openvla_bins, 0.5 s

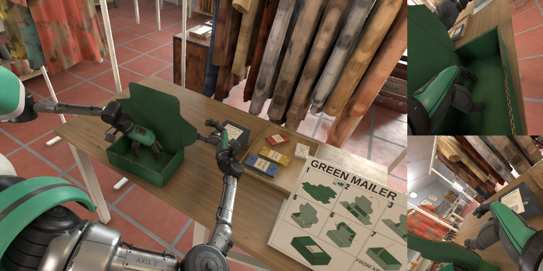R -5 -26 875, -82 -42 39, 57 -51 64, 66, tips 15 7 125, 24 87 125, 6 87 126, -10 40 66, -22 39 59. L -223 81 935, -7 74 67, -100 -6 -5, 56, tips 15 -11 125, 24 -83 125, 6 -82 125, -9 -40 66, -21 -39 60. Base. Camera 714, 7 -75 -66

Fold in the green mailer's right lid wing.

98 142 107 130 110 111 175 128 128 128 128 128 128 128 128 128 128 128 128 128 128 128 128 128 128 128 128 128 149 128 128 128 128 128 128 128 128 128 128 128 128 128 128 128 128 128 128
